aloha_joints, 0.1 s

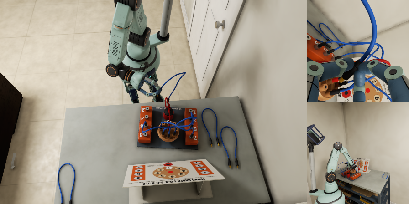R joints 48 10 141 94 85 -100, 385 -74 270, 79 60 -15, 56 -61 55, 5, tips 0 -15 144, 4 6 143, -6 6 142. Torso joints 272. Base. Camera 906 -359 1213, -44 21 -87, 44 90 0
[0.831, 0.168, 2.461, 1.641, 1.489, -1.739, 0.03, 0.000, -0.015, 0.144, 0.004, 0.006, 0.143, -0.006, 0.006, 0.142, 0.272, 0.000, 0.000, 0.000]

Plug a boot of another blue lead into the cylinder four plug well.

[0.824, 0.294, 2.494, 1.704, 1.524, -1.841, 0.28, 0.000, 0.019, 0.120, -0.030, -0.018, 0.103, 0.026, -0.015, 0.107, 0.272, 0.000, 0.000, 0.000]
